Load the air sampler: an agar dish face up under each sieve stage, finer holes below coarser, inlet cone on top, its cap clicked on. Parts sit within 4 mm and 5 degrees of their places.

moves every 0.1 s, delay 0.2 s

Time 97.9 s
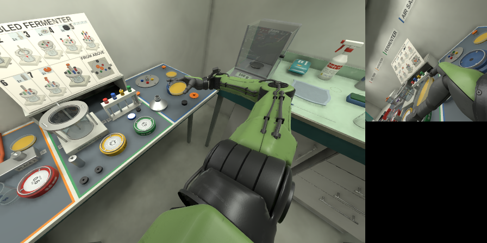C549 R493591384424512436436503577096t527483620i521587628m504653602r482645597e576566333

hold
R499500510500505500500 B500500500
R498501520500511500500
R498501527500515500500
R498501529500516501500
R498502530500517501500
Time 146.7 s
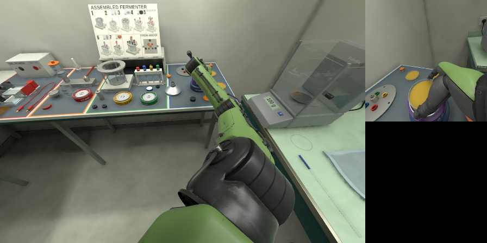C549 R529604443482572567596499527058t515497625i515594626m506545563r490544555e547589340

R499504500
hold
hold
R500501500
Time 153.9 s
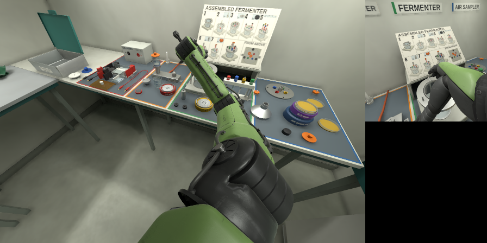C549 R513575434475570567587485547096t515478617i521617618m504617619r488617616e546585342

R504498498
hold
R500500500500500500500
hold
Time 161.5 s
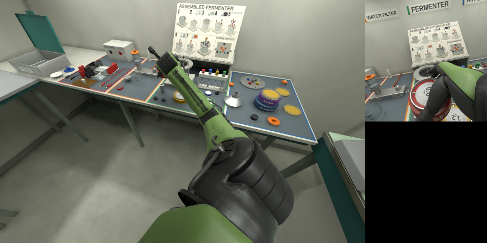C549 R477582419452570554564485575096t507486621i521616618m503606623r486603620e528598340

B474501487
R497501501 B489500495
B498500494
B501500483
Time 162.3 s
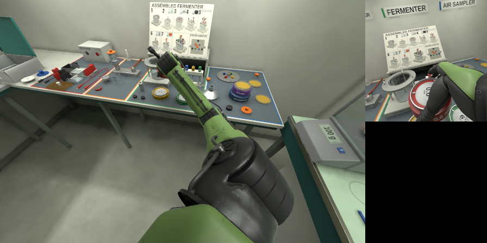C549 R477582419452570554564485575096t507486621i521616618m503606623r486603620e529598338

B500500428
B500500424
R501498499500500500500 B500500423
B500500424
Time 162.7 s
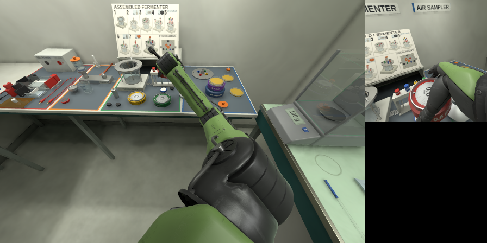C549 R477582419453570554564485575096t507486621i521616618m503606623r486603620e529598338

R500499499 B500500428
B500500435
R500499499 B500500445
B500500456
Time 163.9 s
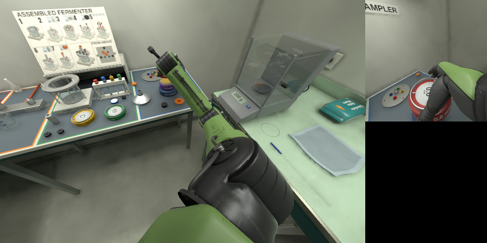C549 R477582419452570554564485576096t507486621i521616618m503606623r486603620e531598338

R497494519500499500500
R494492526500498500500
R494493528500498500500
R496493525500498500500
R497494518501498500500
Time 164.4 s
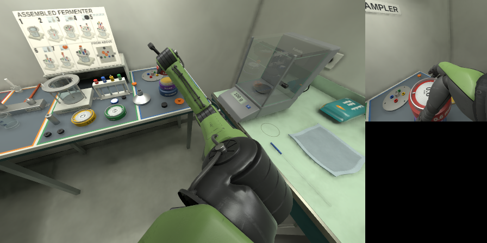C549 R476580425452570553563486577096t507486621i521616618m503606623r486603620e527596340

R499496509
R500498503
hold
hold
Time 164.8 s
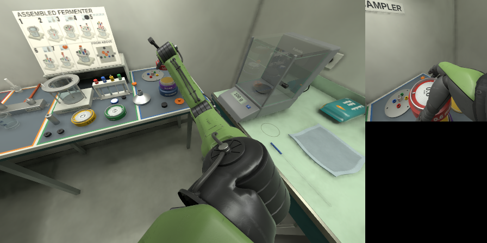C549 R474578434450570552561485578096t507486621i521616618m503606623r486603620e522592342

hold
R500499499
R501498499
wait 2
R500499499
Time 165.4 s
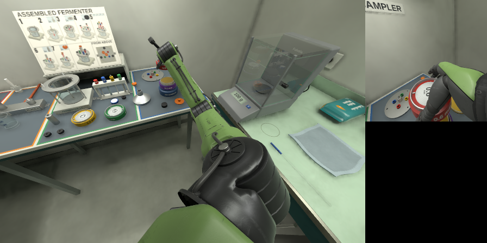C549 R474578434450570552561485578096t507486621i521616618m503606623r486603620e522592342

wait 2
R499514498
R499528497
R499536497500499500500
R500535498
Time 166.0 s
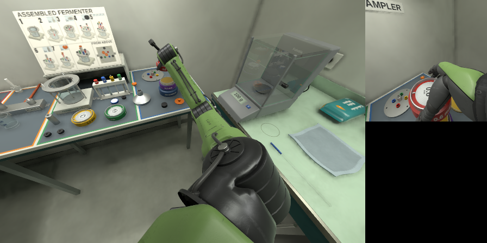C549 R474582433450570552561485578096t507486621i521616618m503606623r486603620e523593342

R499532498500498501500
R499526498
R499519498500498500500
R500514499
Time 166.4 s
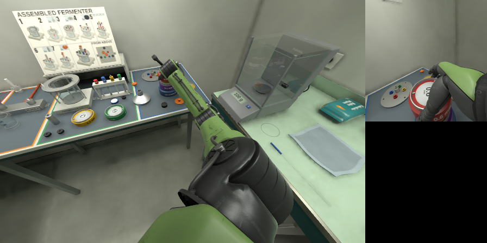C549 R474596433449569551559486579096t507486621i521616618m503606623r486603620e527599338

R500511499
R500508500
R499506500500499500500
R499504499
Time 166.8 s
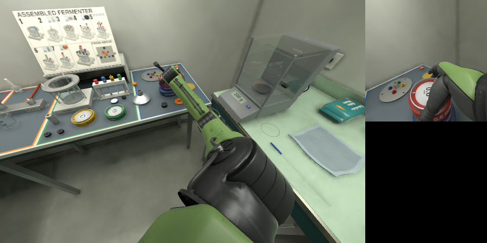C549 R474602432448569550558486580096t507486621i521616618m503606623r486603620e529602336

R500503499
hold
hold
Rt498507502m500494501r501494501
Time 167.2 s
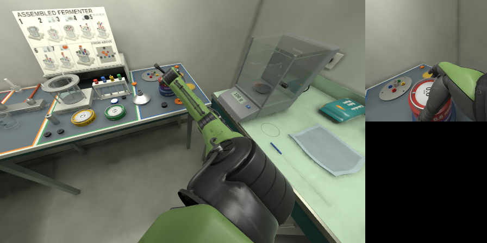C549 R474604432447569550557486581096t508486621i521616618m503606623r486603620e530603335

Rt499500500m500500501r500501500
Rt500499499i500502499m500502499r500502500
Rt499498499i500503498m500503498r500503500
R500500500t500498498i500505496m500503497r500502500
Rt501495497i500507494m500507495r500510497
Rt505487493i500507493m500518489r501524484
Rt507483489i500507493
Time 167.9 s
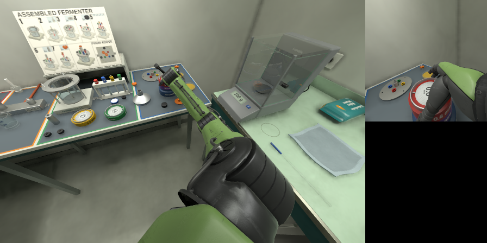C549 R474604432448569550557486581096t508483620i521619616m503609621r486606620e530603335

Rt505486491i500506495m501512493r502514489
Rt505493493m501506496r501505496
Rt502498497
hold
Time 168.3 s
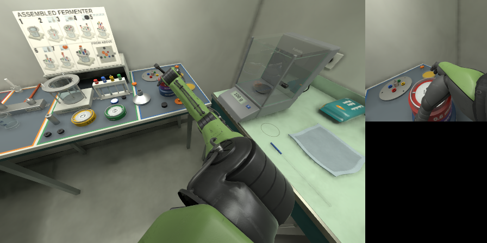C549 R474604432448569550557486581096t514466609i521628608m503627611r487629605e530603335

R500499500t498500498
R501489500500501500500
R503476500500503500500t499500500
R509465500500506501500
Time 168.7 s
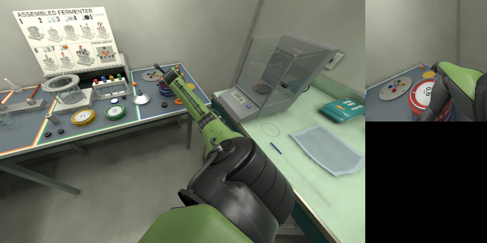C549 R474604432448569550557486581096t516464606i521630607m504630608r487631604e530603335

R516461499499508501500
R527462499499512502500
R535465498498514503500
R541474497498516504500
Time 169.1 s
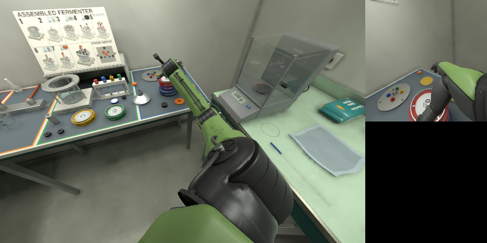C549 R478592433451569553564487576096t515464606i521630607m504630608r487631604e529598339

R543483496499517504500
R542498497499517504500
R540512500499517504500
R533527503499514503500
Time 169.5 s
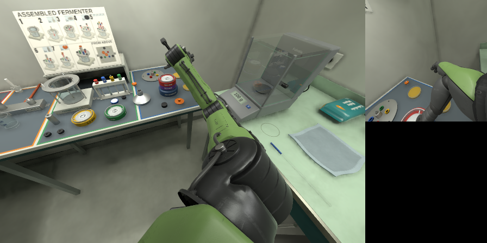C549 R494580432460568562580492560096t515464606i521630607m504630608r487631604e536591342

R526538504500510502500
R519546505500506502500
R514550505
R509548504500499501500
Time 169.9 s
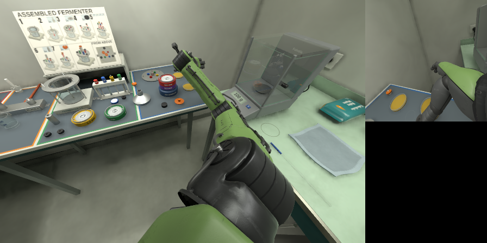C549 R509590433470567568590497543096t515464606i521630607m504630608r487631604e545592340

R506544503500497500500
R503535502500496500500
R501525500500497500500
R500514500500498500500
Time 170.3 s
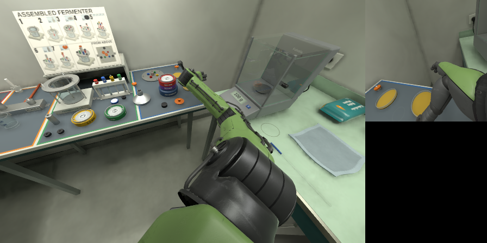C549 R513610435469566568590498543096t515464606i521630607m504630608r487631604e550597335

hold
hold
hold
Ri500499500
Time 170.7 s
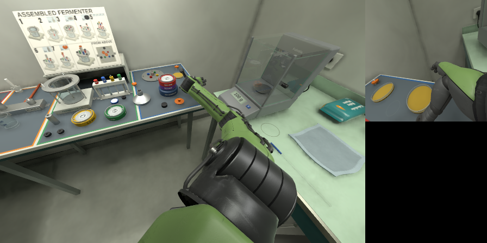C549 R514617435467566567589498546096t515464606i521630607m504630608r487631604e552598333

Rt500503504i498495505m499489504r500495503
Rt501510510i496484512m500452505r500466511
Rt499518513i495481514m501423483r501423495
Rt500519512i496482511m502431463r502420466
Rt503514507m502463465r502448455
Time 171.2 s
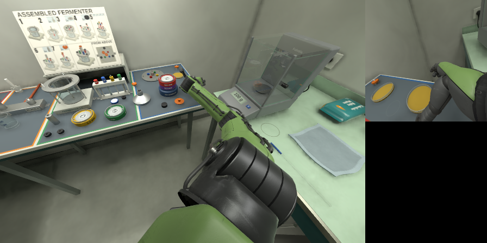C549 R514617435467566567589498546096t515470613i518620615m504598615r487609613e552598333

Rt502508503i499494502m501489482r502483469
Rt500503501m501498494r501497489
Rm500499496r501500494
hold
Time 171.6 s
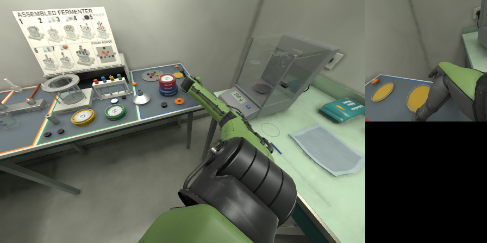C549 R514617435467566567589498546073t517487623i515606624m506544578r490540571e552598333

Rr500500497
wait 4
R499500500
R498504506500498500500
R497508512500496500500
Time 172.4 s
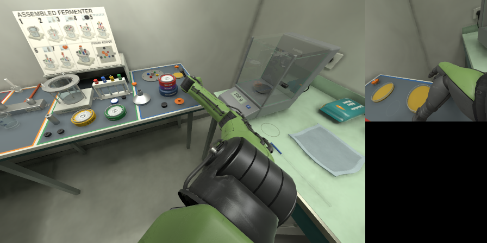C549 R514617435467566567589498546072t515488623i515606623m506544574r490540566e552598333

R497511514500495500500
R497513512500495500500
R498513508500495500500
R498511505500496500500
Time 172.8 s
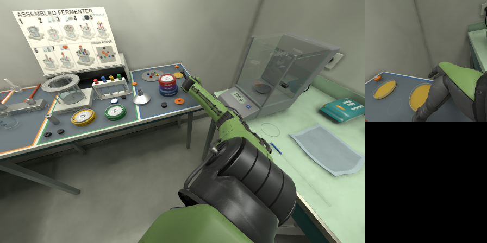C549 R512621440463566565586499551072t515488623i515606623m506544574r490540566e549599334

R499508503500497500500
R499506502
hold
hold
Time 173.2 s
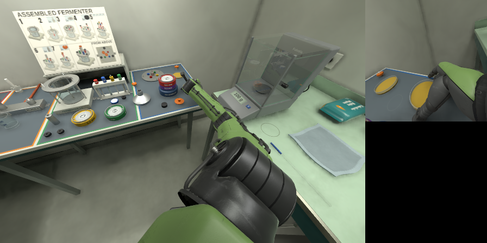C549 R512625442460566563584498555072t515488623i515606623m506544574r490540566e547600334

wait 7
Rt500506502i500494502
Rt500516501i500488502
Rt500515501
hold
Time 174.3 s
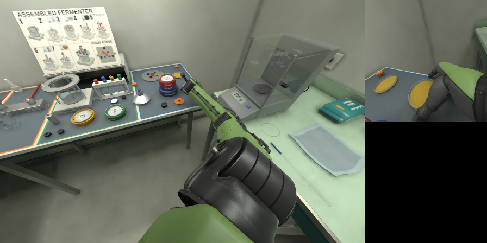C549 R511626442460566563583498555070t515489623i515604624m506544574r490540566e547600334

Rt500499500i500496501
Rt499503502i500491502m500500498r500500499
Rt499508502i500487502m500500497r500500497
Rt500512502m500500497
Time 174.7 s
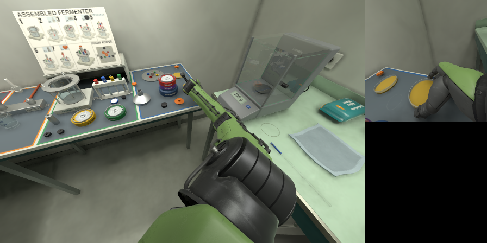C549 R511626442460566563583498555057t516499624i515597625m506544574r490540566e547600334

Rt500513501i500491501m500500497r500500497
Rt501513501m500500497r500500497
Rt501512501m500500497
Ri501489501m500500497r500500497
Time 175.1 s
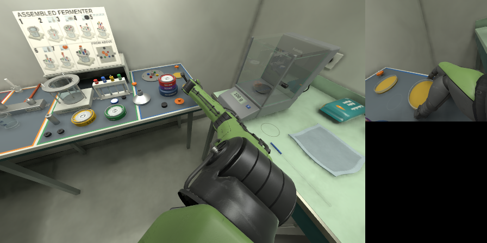C549 R511625442460566563583498555056t515498625i515595626m506544570r490540562e547600334

hold
Rt500511501m500500497r500501497
R500490500500501500500
R499477499500504500500m500500497r500501498
R498463498500505500500
R497455496500506500500
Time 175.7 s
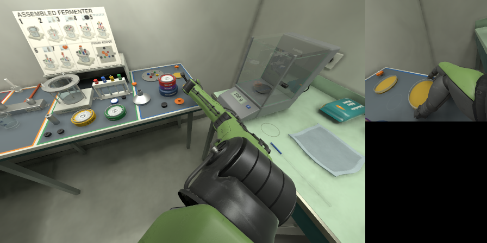C549 R511625442460566563584498555056t515498625i515595626m506544565r490541558e547600334

R496449494500506500500m500501499r500501499
R494448492500505500500
R491450489
R487452487
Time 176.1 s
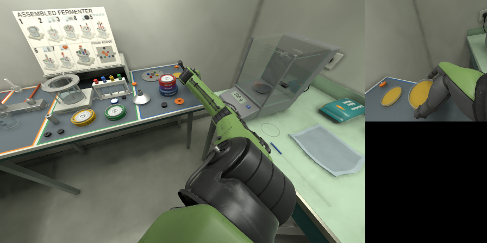C549 R510607441466566567588498547057t515498625i515595626m506544563r490542557e545596337

R480456486500497500500
R473462486500494500500
R465473488500490500500
R459483491500488500500
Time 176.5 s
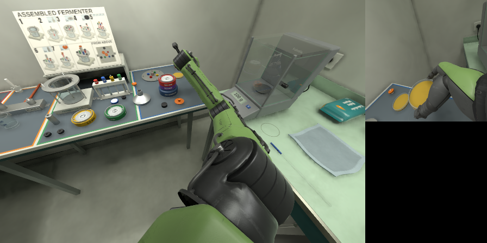C549 R505586436466566567588498547057t515498625i515595626m506545563r490542556e541591341

R457494494500487500500
R457502496500487500500
R464507497500489500500
R474508498500492500500
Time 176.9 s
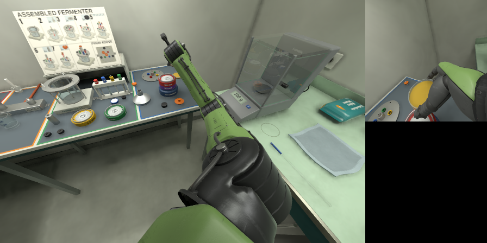C549 R489578431456567560580498560057t515498625i515595626m506545563r490542556e531591342

R486505499
R494502500500498500500
hold
hold
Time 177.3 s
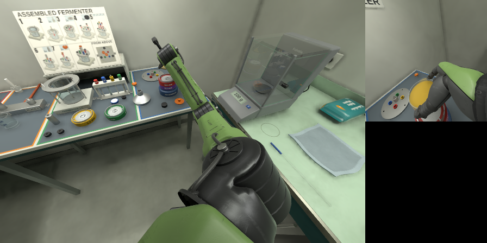C549 R477581430449567554572499569057t515498625i515595626m506545563r490542556e524594341

R500513500t502511501i500490501r500501500
R500526500
R500531501500499500500
R500527501
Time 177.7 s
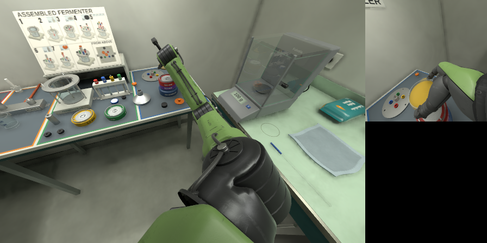C549 R477583430449567554572498570057t515498625i515595626m506545563r490543556e525595341

R500521500500499500500
R500516499500499500500t499511501
R500512499
R500510500
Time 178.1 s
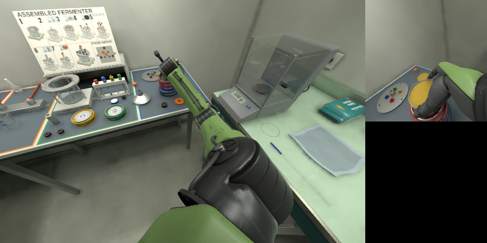C549 R477595430448567553571498571057t516498625i515595626m506545563r490543556e528599338

R500507500500499500500
R500505500
R499502500
hold
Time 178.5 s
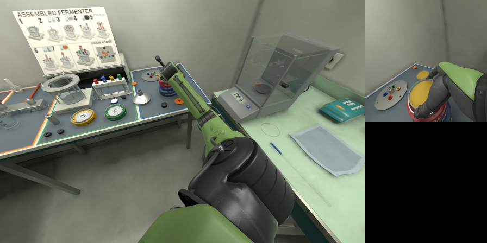C549 R477599430448567553570498571057t515498625i515595626m506545563r490543556e529601337

hold
hold
Rt500505501i500495501
Rt499500500i500500501
Rt500498500i500502500
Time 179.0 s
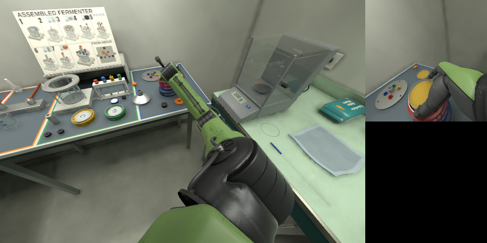C549 R477600431447567553570498572057t516498625i515595626m506545563r490543556e529601337

Rt500497500i500502500
Ri500503499
R501500500t499492498i500508498m500499503r500499502
Rt499492498m500499507r500498506
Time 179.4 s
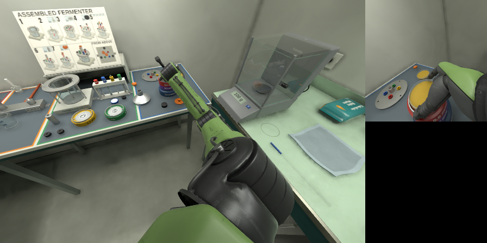C549 R477600431447567553570498572061t516495625i515598626m506545563r490543556e529601337

Rm500498507r500497507
Rm500500506r500498506
Rt500501500m500500505r500499504
Rt500501500r500500503
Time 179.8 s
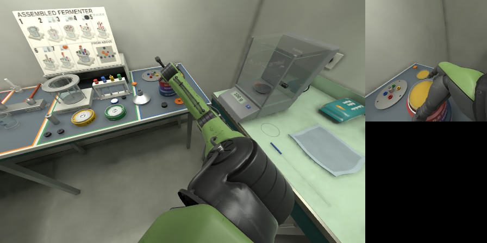C549 R477600431448567553570498572072t515487623i515605624m506543570r490541562e529601336

R500498499
R500489499500501500500
R500479500
R500475500500501500500
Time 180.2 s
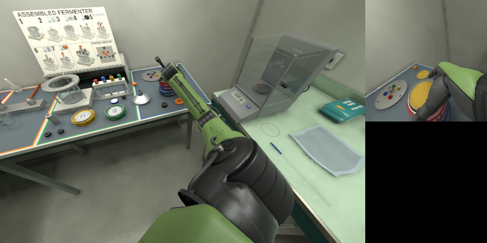C549 R477599430448567553570498571071t515488623i515605624m506543574r490540566e529601336

R500479500500501500500
R500488500m500500501
hold
Ri500501500
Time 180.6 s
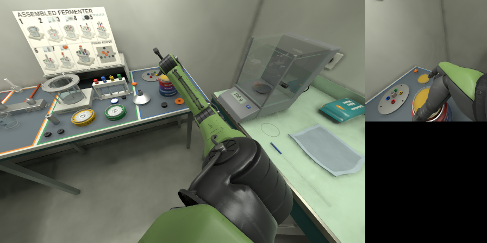C549 R477590431448567554571498570071t515488623i515605624m506543574r490540566e527598339

hold
R500500499
hold
hold
hold
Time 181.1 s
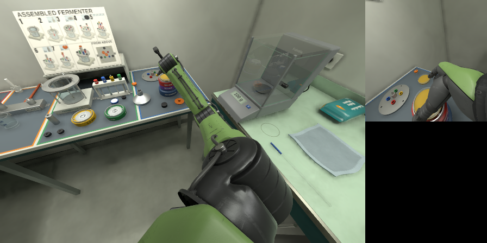C549 R477590430449567554571498570071t515488623i515605624m506543575r490540566e527597339

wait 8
Rt500498500i501504499m500501503
Rt500491496i502511495m499507516r500501511
Rt501485492i504516491m498537538r498517537
Rt502481487i505522485m498569534r496560547
Rt502484487i504513490m499578514r496579529
Rt498491492i502506494r500572501
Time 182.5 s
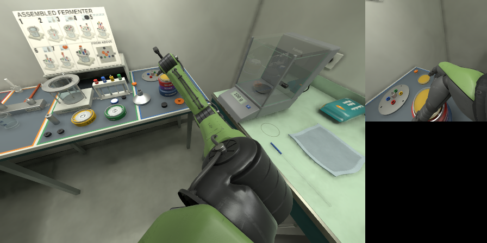C549 R477590430449567554571498570088t516480619i517615620m505552595r490541581e527597339

Rt498497496i501503496m500521492
Rt498499498m500506497r501515492
R499499500t500502501i500497503m500499502r500499502
R493495497500498500500t500509508i500488510m500490510r500489509
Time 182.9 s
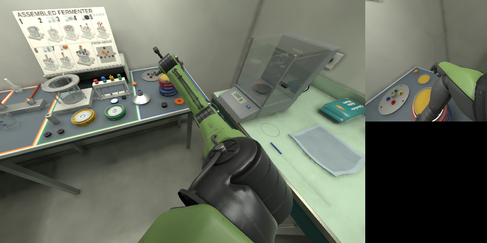C549 R477590430449567554571498570096t515464607i521628609m504628609r487626608e527597339

R485490493501496500500t500511509i500488510m500489510
R474489487501492499500t500511508i500493505m500494504r500495504
R465491482501489499500t500505504m500499500r500497502
R459496478502487499500t500502501i500494502m500497500
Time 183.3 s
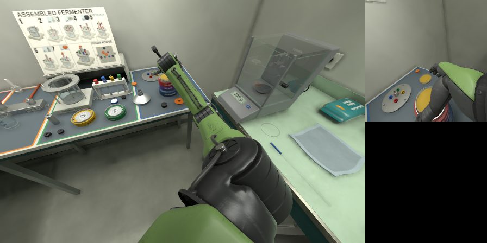C549 R474588429447566553569498572096t515471613i521620616m504621617r487620613e525597339

R458501475502486499500t500496497i500498501m500497502
R457504472502486499500t500499499
R457506471502486500500t500502501i500502499m500501500
R458508470503486500500t500511505i500495502m500498501
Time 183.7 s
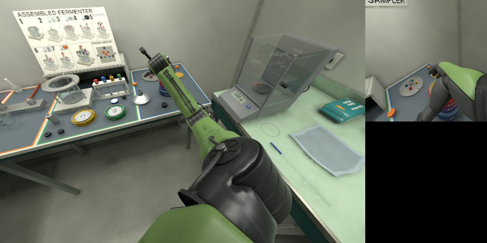C549 R458586420440566544555495583096t515476616i521614618m504618618r488617615e517601336

R459510468503486500500t500501501i500501500m500499501
R461511467502486500500t500505502i500498501m500498501
R462512466502487500500t500496498i500503499m500501500
R464514465502487500500m500501500
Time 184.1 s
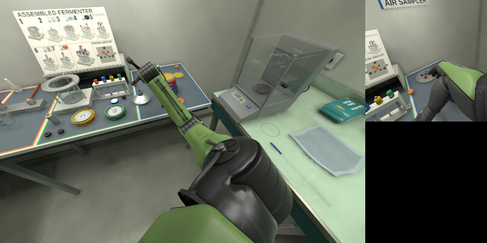C549 R441589407432565534537491592096t515481619i521613619m504616619r488617615e509607330

R466517464503487500500
R468520464503487500500
R471524465502488500500
R476527470502490501500
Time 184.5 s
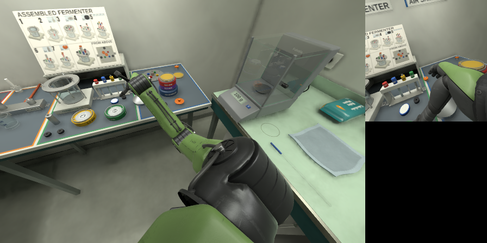C549 R426595392427564523519487597096t515478617i521616618m504617619r488617615e503614321

R481529476502492501500
R487527483501494500500
R492522490
R496513495
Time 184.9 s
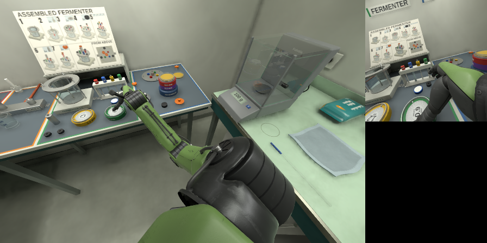C549 R416606379424563514504484599096t515478617i521616618m504617619r488617615e500622310

hold
R500500499500500500500
hold
R499500500
